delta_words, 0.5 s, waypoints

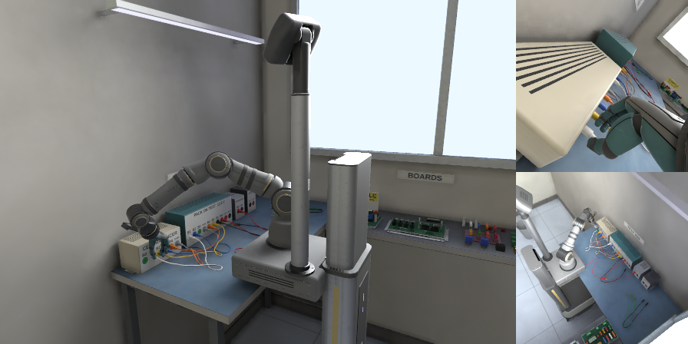R -383 564 1139, -13 99 2, 52 5 85, 20, tips 13 23 104, 18 56 105, 4 55 105. Base. Camera 625, 0 22 98, 100 2 0

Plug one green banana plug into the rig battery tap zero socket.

R right 43 up 22 near 25 tipnear 1 ccw 1 open 1t500499500i500500500m500500500 B500500500
